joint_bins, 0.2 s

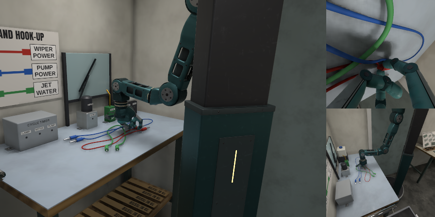R joints -39 11 86 0 -98 97, 412 149 9, 34 -55 -76, 40 -65 64, 22, tips 0 29 105, 13 7 151, -12 7 151. Torso joints 726. Base. Camera -666 398 391, 91 -33 -24, -33 -94 5

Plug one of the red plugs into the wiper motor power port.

126 125 150 129 110 119 12 128 128 128 128 128 128 128 128 128 128 128 128 128
